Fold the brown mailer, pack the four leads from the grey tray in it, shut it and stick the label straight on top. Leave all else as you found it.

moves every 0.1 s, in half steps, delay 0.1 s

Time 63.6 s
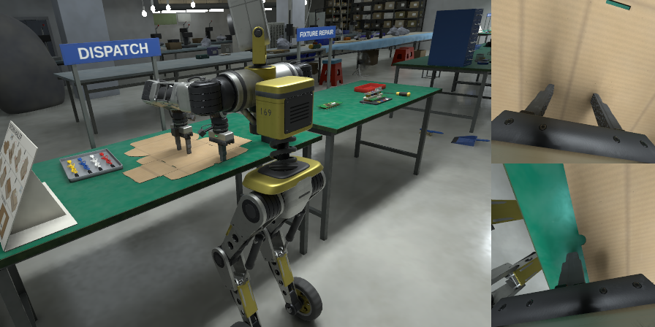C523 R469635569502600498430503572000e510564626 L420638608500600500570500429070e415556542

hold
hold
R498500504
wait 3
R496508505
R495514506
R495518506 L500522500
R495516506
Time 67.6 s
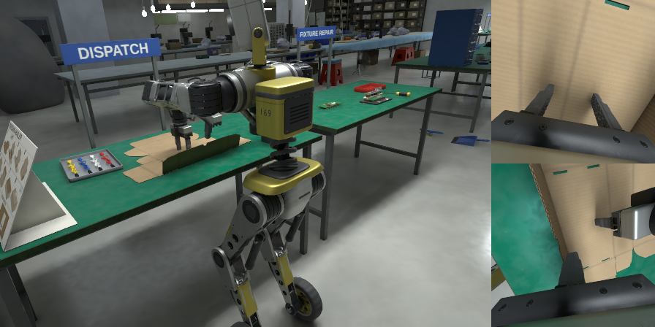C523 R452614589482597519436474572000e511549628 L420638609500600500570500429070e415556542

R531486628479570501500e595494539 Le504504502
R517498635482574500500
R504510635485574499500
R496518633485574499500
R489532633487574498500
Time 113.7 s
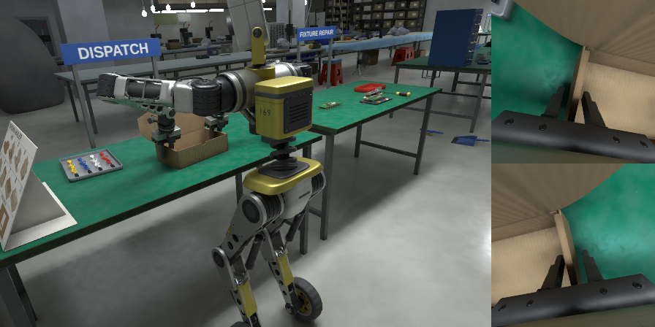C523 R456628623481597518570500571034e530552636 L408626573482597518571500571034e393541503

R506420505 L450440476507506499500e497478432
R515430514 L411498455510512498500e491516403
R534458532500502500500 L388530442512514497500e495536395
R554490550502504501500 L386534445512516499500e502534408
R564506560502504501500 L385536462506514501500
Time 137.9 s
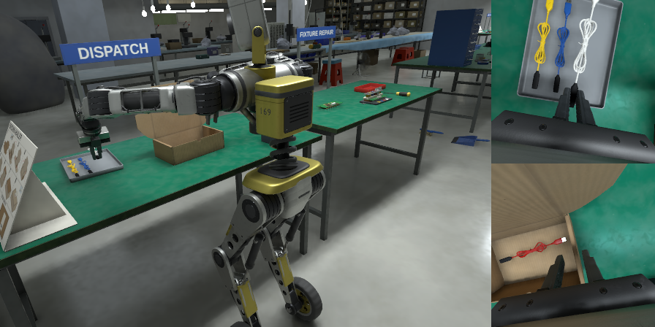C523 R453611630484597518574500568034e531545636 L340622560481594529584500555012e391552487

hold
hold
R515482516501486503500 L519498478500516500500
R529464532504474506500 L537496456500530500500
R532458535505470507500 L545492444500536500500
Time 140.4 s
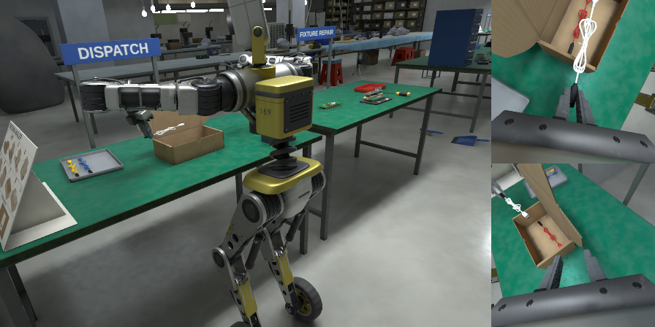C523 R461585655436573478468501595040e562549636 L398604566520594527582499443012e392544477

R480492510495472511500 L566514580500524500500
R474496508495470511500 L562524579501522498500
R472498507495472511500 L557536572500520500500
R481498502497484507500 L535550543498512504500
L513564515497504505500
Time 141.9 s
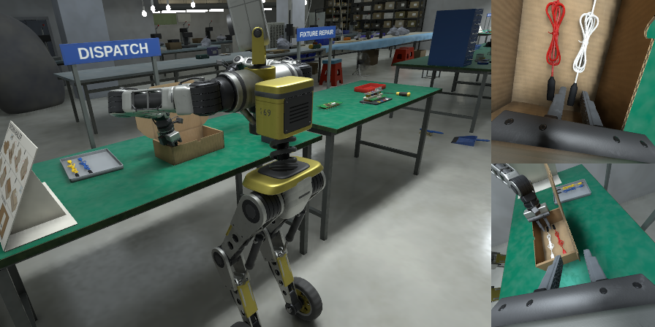C523 R455583657436564457444500583040e547553638 L416636586516598514568499427027e395557512

hold
L497462501
L496426503e494458488
L496410503e494450488
L497412501e497454488
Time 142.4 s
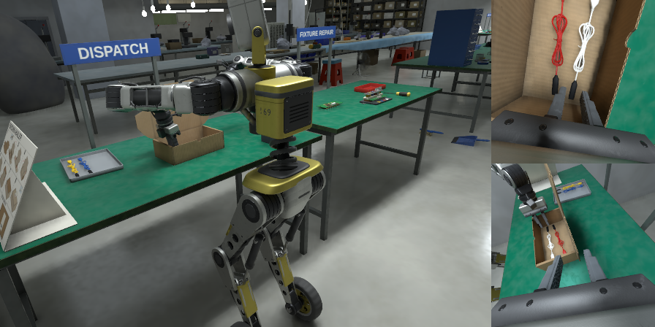C523 R455583657436564457444500583040e547553638 L415626586516598514568500427027e395553511

L498414499e498460486
L493418497500498500500e499464488
L477446484501486498500e494476471
L457482470502472496500e490492455
L442510463504464497500
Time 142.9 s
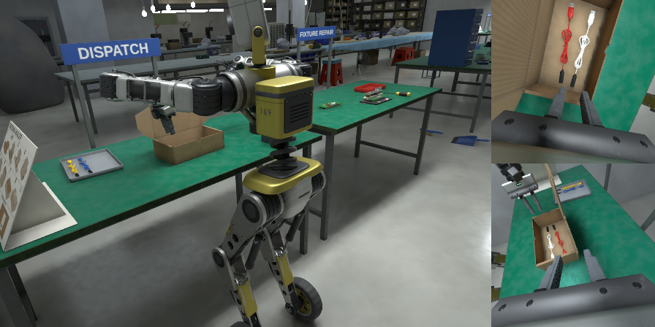C523 R455583657436564457444500583040e547552638 L412607584515598516573500432027e394542506

L435518464504464497500
L435524464504464497500
L434524466503464499503
L433522468503464499500
L432518471503464499500e499506471
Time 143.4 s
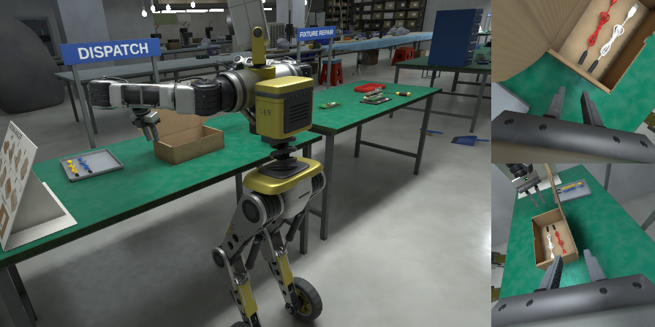C523 R455583657436564457444500583040e547553638 L394612575511597523592500460030e392545492

L431518473503464499500e500500478
L430516475502464501500e501504476
L429516477502464501500e501512480
L429516477503466499500e501510485
L428516479504466500500e501506489
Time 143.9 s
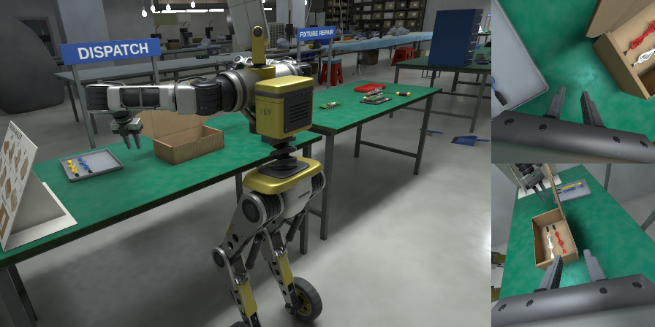C523 R455583657436564457444500583040e547552638 L375617568503596528600499493030e391547485

L428514479504464502500
L429516477502464501500
L428516479504464502500
L428518479504464502500
L429518477504464502500
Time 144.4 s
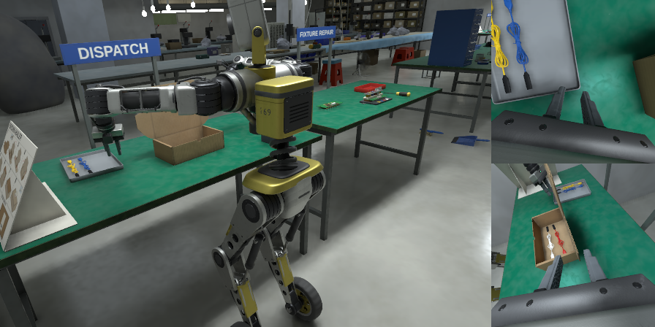C523 R455583657436564457444500583040e547553638 L356621562492595530597499526030e391550484

L429516477504464502500
L430516475504464502500
L430516475503464504500
L435516478501468503500e500506527
L460510487502480501500
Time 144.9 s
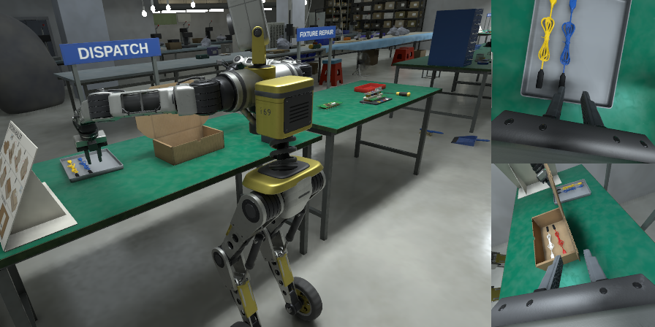C523 R455583657436564457444500583040e547553638 L336626556481594528583499556030e391554487

L487504496
hold
L499498502499500502500
hold
hold
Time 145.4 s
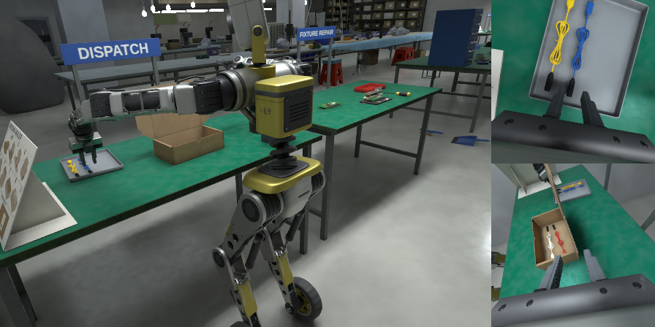C523 R455583657436564457444500583040e547552638 L333627555479594527579500561030e391554490

L493512501500502500500
L487526505
L486536506500502500500
L488536503500502500500
L493536501500502500500
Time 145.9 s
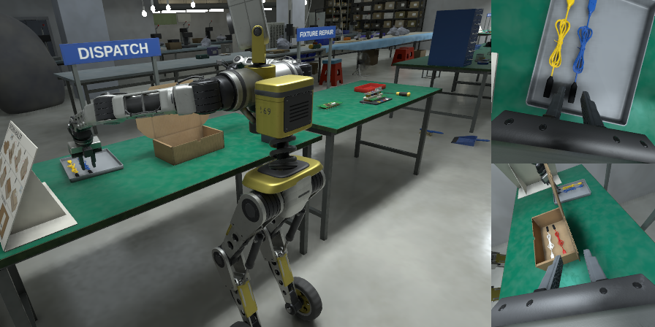C523 R455583657436564457444500583040e547552638 L330632556480594528580500560030e392558494

L497534501500502500500
L498522499
hold
L500506500500500500470
hold
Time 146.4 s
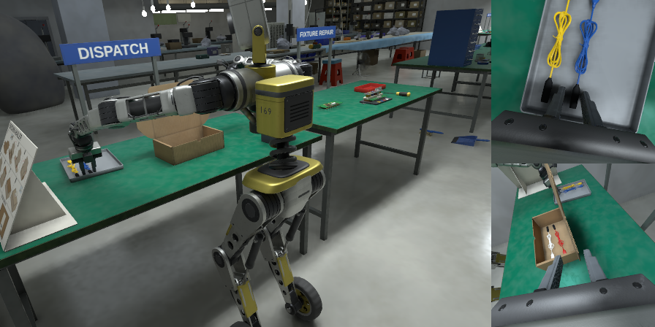C523 R455583657436564457444500583040e547552638 L330637556480594528580499559030e393562497

hold
hold
L504490502
L504458500
L505430494
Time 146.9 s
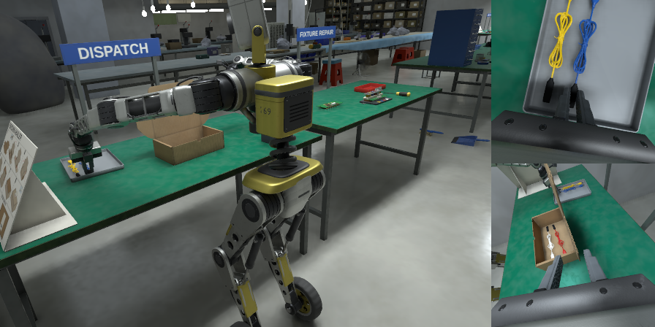C523 R455583657436564457444500583040e547552638 L330636556480594528580500559012e393562497

L511422486
L511442487
L505472494
Le498490499
hold
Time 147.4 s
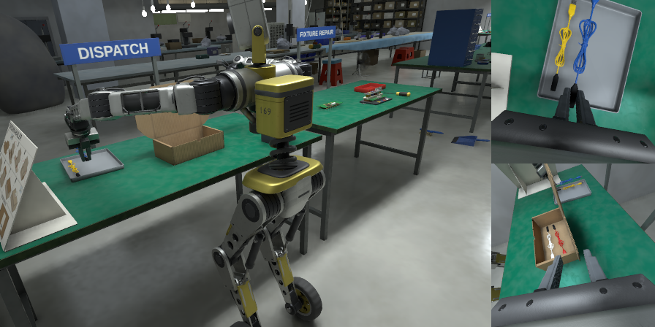C523 R455583657436564457444500583040e547552638 L332622554480594528580499559012e391553488

hold
hold
L524498483500516500500
L548496465500532500500
L556494454500538500500
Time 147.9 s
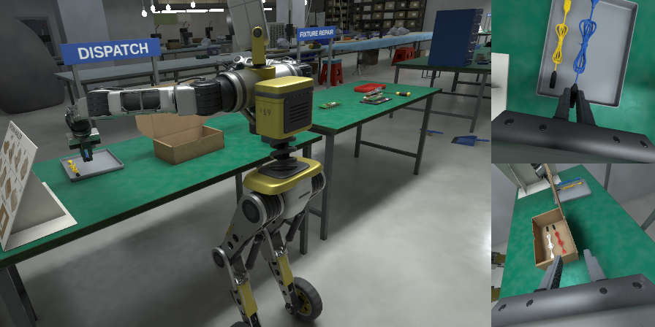C523 R455583658436564457444500583040e547553638 L335622552482594529585500553012e391552486

L557496456500538500500
L557498456500538500500
L557498456500538500500
L557496456501538498500
L556494458501536498500
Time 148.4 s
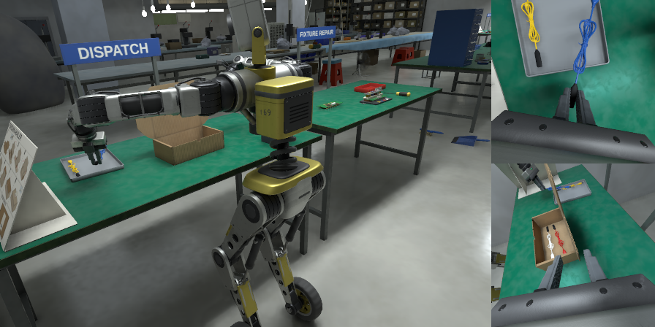C523 R455583657436564457444500583040e547553638 L350620539493594534598500520012e395551466

L556490458498536499500
L557484461498538499500
L557474465500538500500
L557466474501536498500
L556450505501534498500
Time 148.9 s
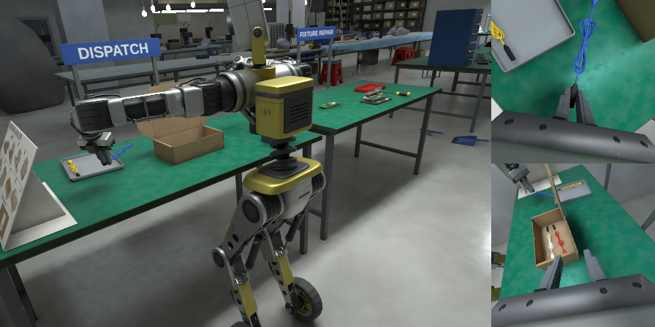C523 R455583657436564457444500583040e547553638 L365616529505594534599500485012e401551452

L553442537500530500500
Re499500502 L552450567500526500500e480482537
L550464584498522499500e470478559
L551478593500520500500
L553490597501520498500
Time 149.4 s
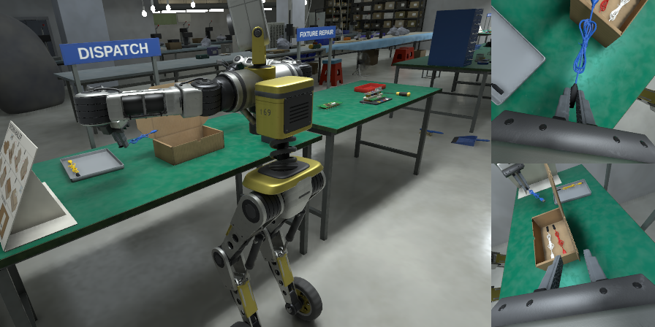C523 R455583657436564457444500583040e547553638 L380603543514594531592500461012e398548456

L556498596501520498500
L557502594500522500500
L559506590502522501500e484490583
L561508589502522501500
L562510588500524500500
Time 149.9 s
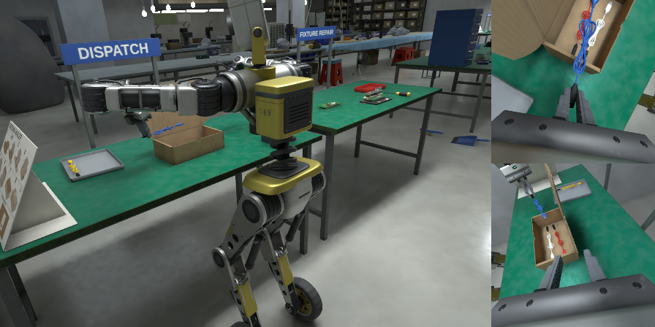C523 R455583657436564457444500583040e547553638 L396604568520594528582500443012e392545479

L564516589501524498500
L563524586503522499500
L556534578502520501500e512512586
L533548547498514504500e512514563
L510562516496504505500e507520532
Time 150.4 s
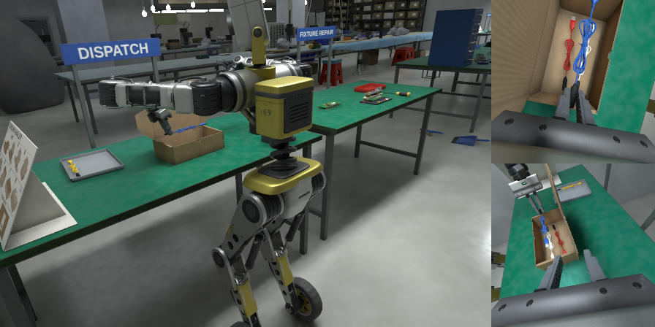C523 R455583657436564457444500583040e547553638 L412610590525594523568499427012e393548504

L500568500495500506500
L499566497494500508500
L499562497492500507500
L498554499494500508500
L500548500495500506500
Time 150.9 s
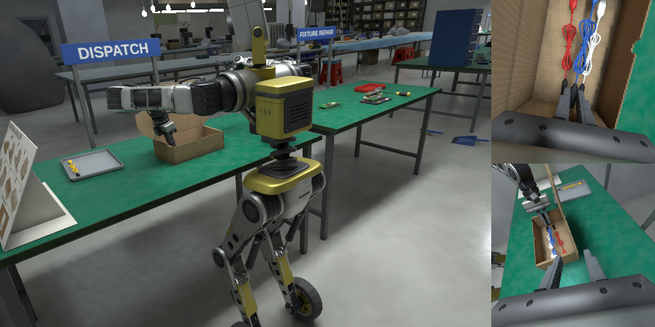C523 R455583657436564457444500583040e547553638 L412628590519597517568499427012e395554511

L500538500495500506515
L500522500
hold
hold
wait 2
L500466500e497474496
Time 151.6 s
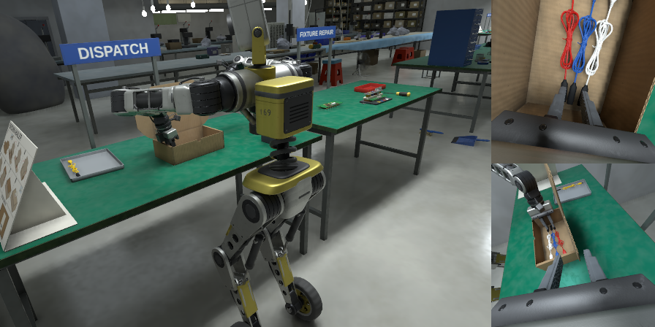C523 R455583657436564457444500583040e547553638 L412634590516598514568500427027e397557515

L500430500
L498414499
L499418497
L498418499
L494424495500496500500e498460486
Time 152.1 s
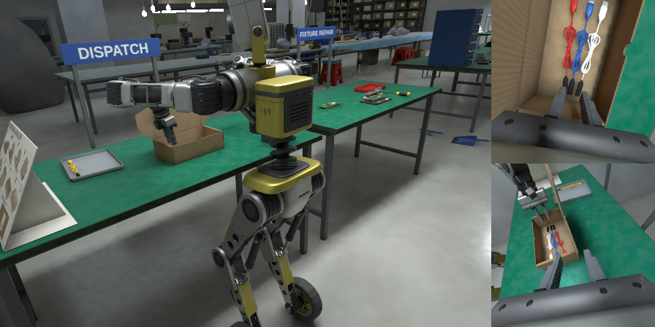C523 R455583657436564457444500583040e547552638 L412618590516598514568500427027e395549512

L478450476502486496500
L459482456505474494500
L442506445507466495500
L437518445506464496500
L433522450504464495500e494508435
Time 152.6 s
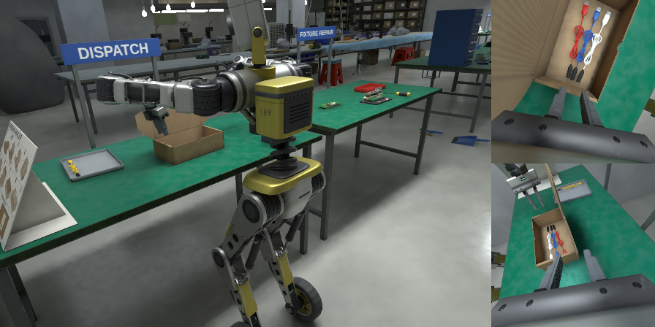C523 R455583657436564457444500583040e547553638 L404608582515597520579500439027e392544500

L431522454504466495503
L427520458505466498500
L425520462505464498500
L423518465505464498500
L423516467505464498500
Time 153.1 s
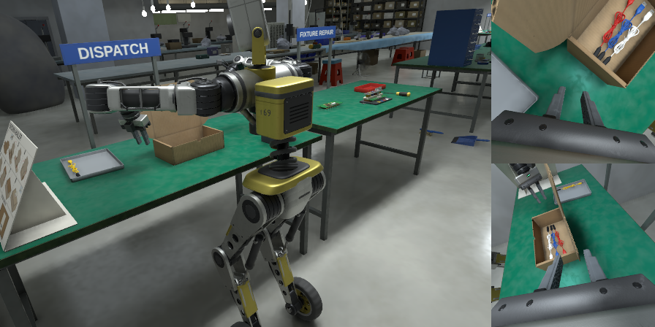C523 R455583657436564457444500583040e547553638 L385613570510595529595499468030e391548484

L424516470506466501500e502506477
L422516473506466501500e502504483
L419514474506464501500e501506489
L419516474506464501500e502508492
L420518473506466501500
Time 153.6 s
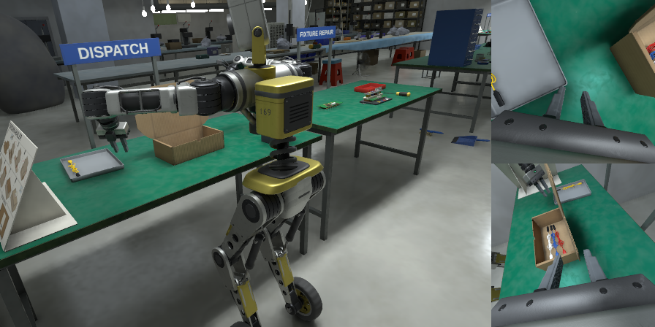C523 R455583657436564457444500583040e547553638 L363618563500593537600499501030e392550478

L421516471506466501500
L421516471507464503500
L421518471507464503500
L422518469505464503500
L424516470505466503500
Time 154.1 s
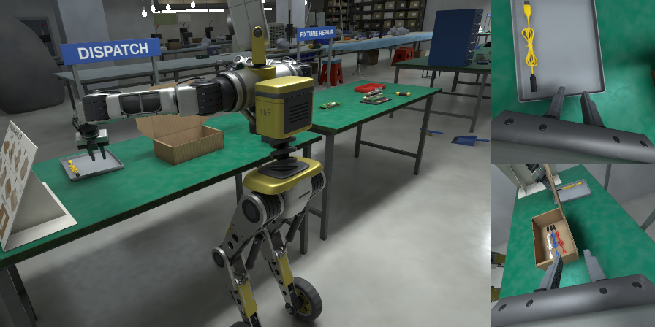C523 R455583657436564457444500583040e547553638 L342622555486591540594499534030e392553478

L424516470505466504500e499510520
L429516472505468504500e499508524
L454510485503480504500
L485504495502492501500
hold
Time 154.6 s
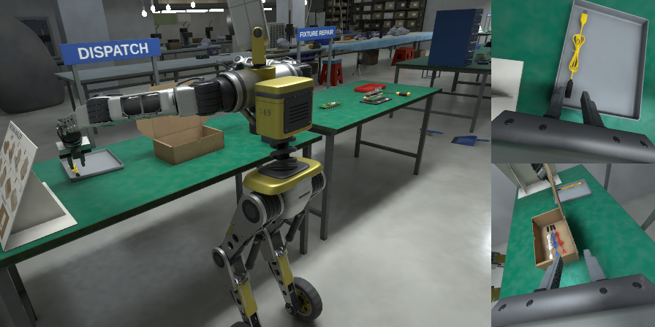C523 R455583657436564457444500583040e547553638 L323627548473588538581500558030e392557483

hold
L494514504
L486528506500502500500
L488536507
L491534505500502500500
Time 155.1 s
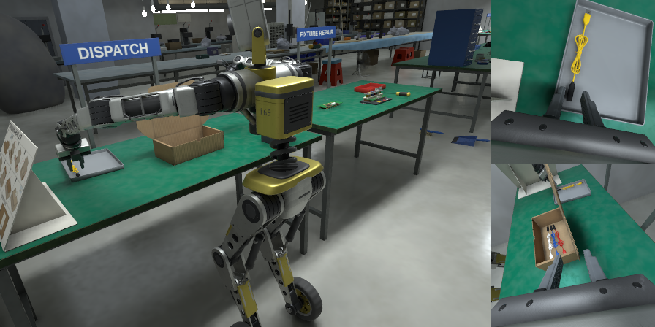C523 R455583657436564457444500583040e547553638 L322629549473588539581499559030e392559486

L494534504499502502500
L496534503499502502500
L499522502500502500500
hold
L500508500500500500470
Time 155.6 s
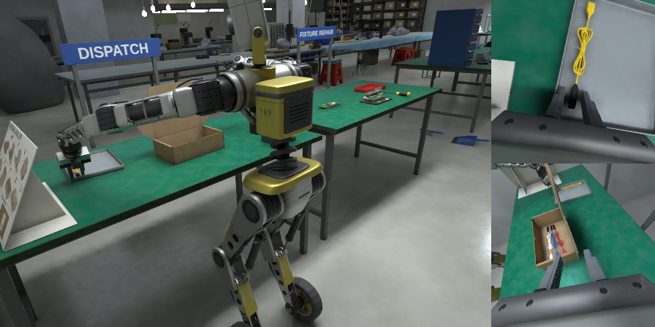C523 R455583657436564457444500583040e547553638 L320637550473588539582500557030e393565492

hold
hold
hold
L504490500
L505460498
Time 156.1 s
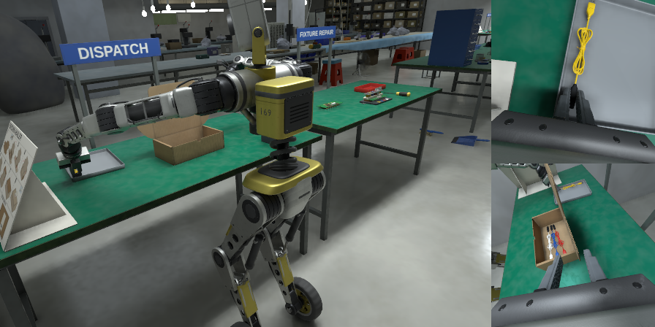C523 R455583657436564457444500583040e547553638 L320637550473588539582500557012e393565492

L505430494
L511420487
L511440487e499460462
L505474494
hold
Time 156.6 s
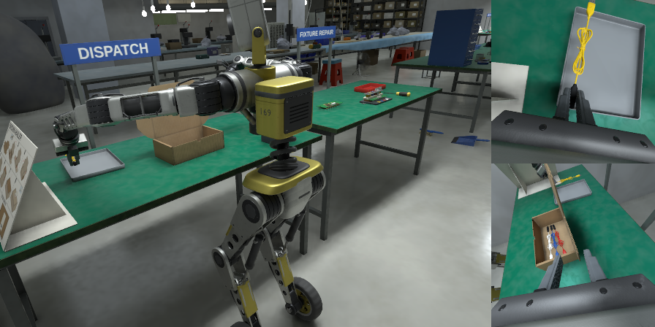C523 R455583657436564457444500583040e547553638 L322622548473588539582500557012e392556483

hold
hold
L526498488500516500500
L550498475500530500500
L558496468500536500500
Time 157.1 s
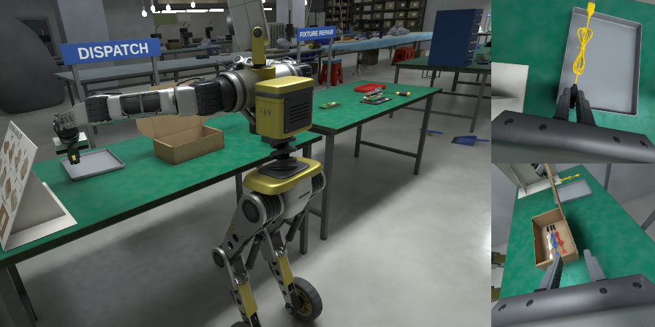C523 R455583658436564457444500583040e547553638 L324622547475588540584500554012e392555480

L559498469501538498500
L557498470501538498500
L558496468500536500500
L558492468500536500500
L556492467500536500500
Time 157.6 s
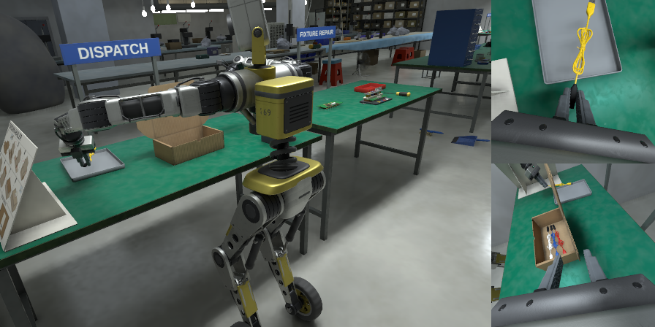C523 R455583657436564457444500583040e547553638 L340621538490588546598500522012e395554463

L554488471500536500500
L556486471500536500500
L557480474499536497500
L558474477499536497500
L561464489500536500500
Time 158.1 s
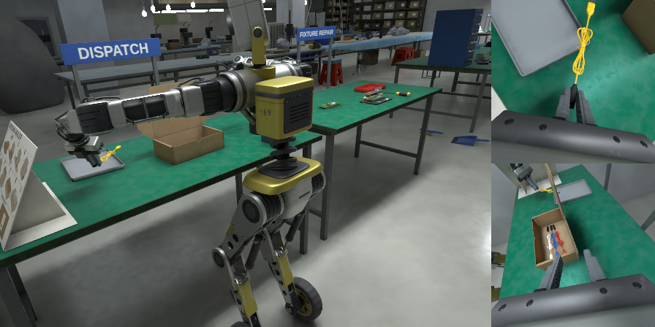C523 R455583657436564457444500583040e547553638 L355617530506588547599500488012e400553452

L564456506500534500500
L563452535500530500500
Re502500501 L561458563501524498500e485488526
L558470581501520498500
L556480587500516500500
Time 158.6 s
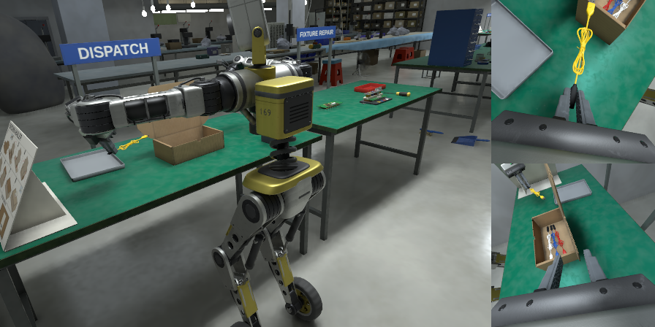C523 R455583657436564457444500583040e547553638 L372606535519588543592500460012e401551451

L555490589500514500500
L555494589500516500500
Re500502500 L557500590500516500500e475494570
L559502589500516500500e480492575
L560504587501518498500e482496578
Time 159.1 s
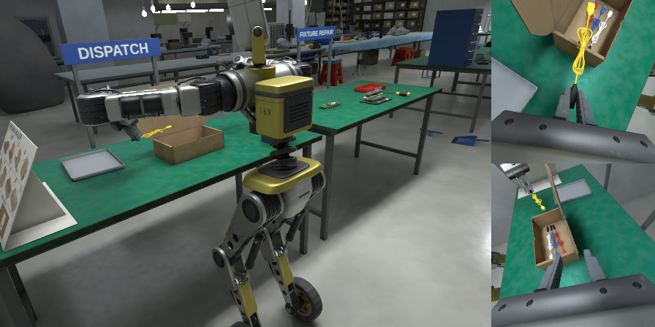C523 R455583657436564457444500583040e547553638 L387603558525588539584500446012e394550468

L561506585501518498500e487502582
L562508583502518501500e491502587
L562512583502520501500e497506589
L563518581502520501500e502506588
L557530574500516500500
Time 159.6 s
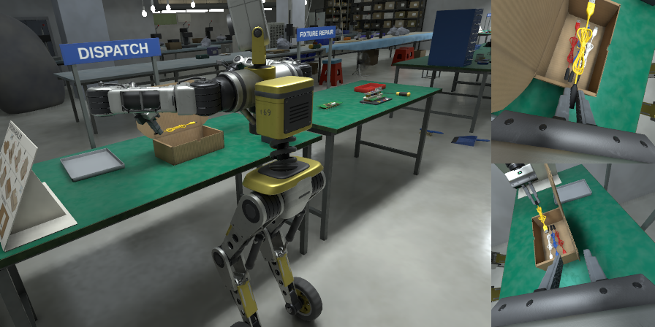C523 R455583657436564457444500583040e547553638 L405605581532588534574499432012e391550491

L535546543496510503500
L510560516495504506500
L497566501494500508500
L496568500494500508500
L496560503495500506500
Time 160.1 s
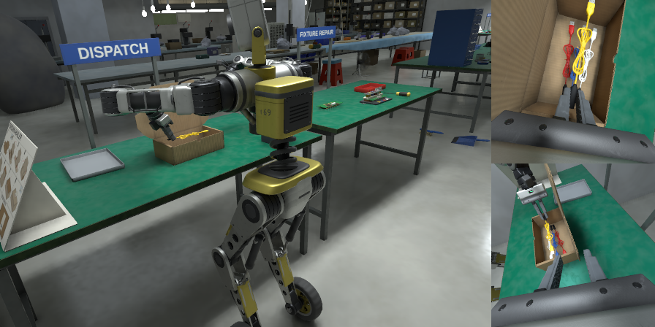C523 R455583657436564457444500583040e547553638 L413618591531591528568499427012e393555505

L496552505496500505500e507514519
L496544503496500505500
L496536503496500503515
L497522501
hold
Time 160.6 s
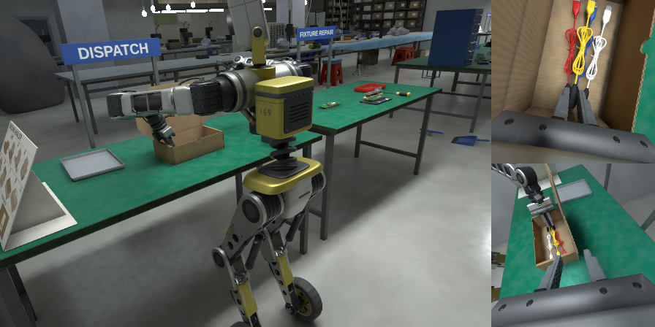C523 R455583657436564457444500583040e547553638 L412632592527593524568499426027e395559510

hold
hold
hold
L504458497
L507416495
L505396494e491444482
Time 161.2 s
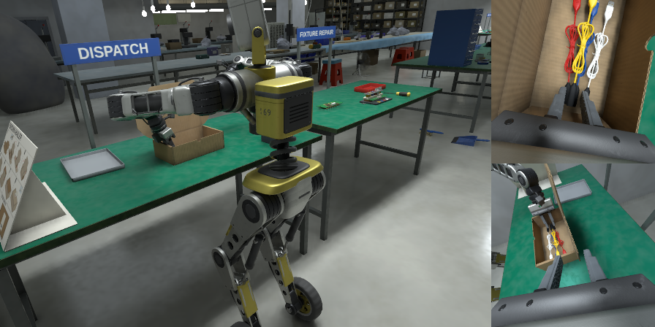C523 R455583658436564457444500583040e547553638 L412630592527593524568499426027e395559510

Re499492502 L503398493500500500500
L501398494502500501500
L498400490505502503513
L488402483510502503500
L479404479512502503500
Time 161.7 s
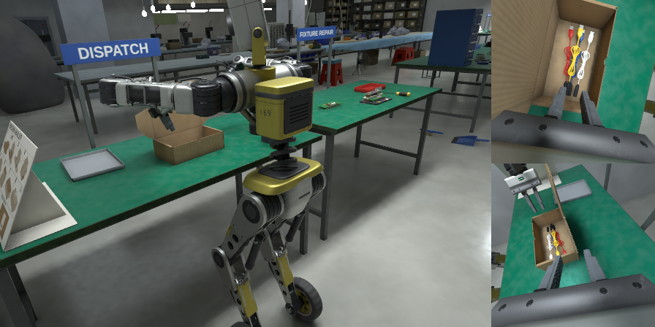C523 R455583657436564457444500583040e547552638 L412602590526593526568502426027e393545504

L472406480510500503500e499464462
L468406487509500500500e501466474
L464406492508498497500e503468484
L461408497504498495500
L458410509501498494500
